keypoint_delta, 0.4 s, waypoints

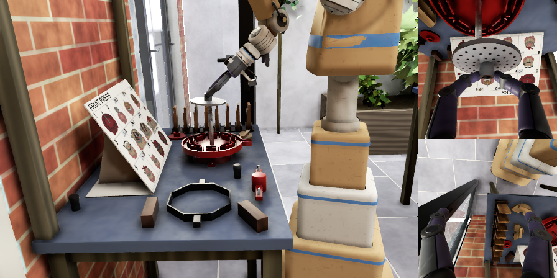R 232 164 1470, 0 100 0, -4 0 -100, 126, tips 0 -74 146, 0 74 147. L -12 213 1086, -74 67 2, -3 -1 -100, 17, tips 0 17 145, 0 -17 145. Base. Camera 441, -2 32 95, 100 5 0

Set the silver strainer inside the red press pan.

R500500500i500500500 L508505514498499520499499490t500475487i500536479 B500500500
